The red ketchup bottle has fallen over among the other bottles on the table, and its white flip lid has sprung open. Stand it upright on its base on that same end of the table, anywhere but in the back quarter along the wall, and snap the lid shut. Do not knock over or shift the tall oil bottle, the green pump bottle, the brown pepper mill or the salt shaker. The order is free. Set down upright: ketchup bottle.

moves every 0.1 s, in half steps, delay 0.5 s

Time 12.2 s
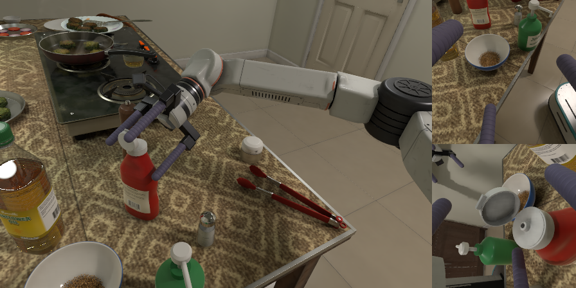C537 R466586352448540424421513560116e593564370 L443581261544539581590483460116e476564132

R455500519504500498500
R480510535
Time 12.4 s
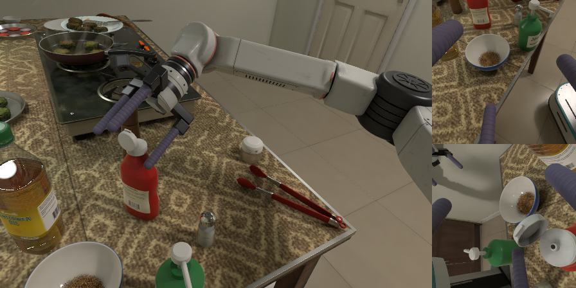C537 R462578349451550428422513562116e588560370 L443581262544539581590483460116e476564132

R505506544
R521500545
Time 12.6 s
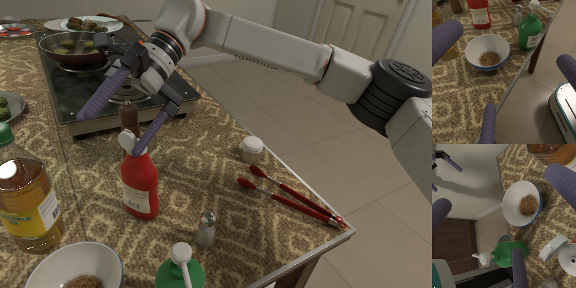C537 R457571346454557432423512562116e581554368 L443581261544539581590483460116e476564132

R525500545
R523504541
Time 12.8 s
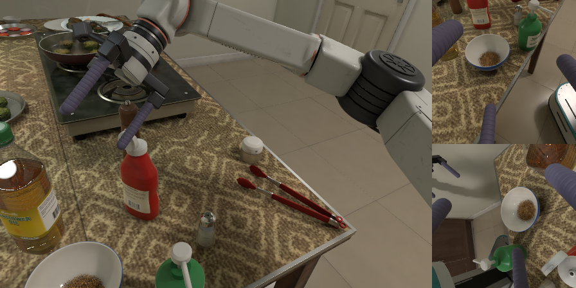C537 R451571348455558433423513562116e574552366 L443581261544539581590483460116e476564132

R518510531
R511518517
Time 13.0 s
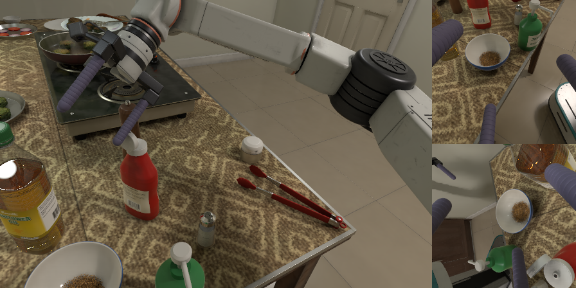C537 R451572353455558432423513562116e573552366 L443581262544539581590483460116e476564132

R506520506
R502518500
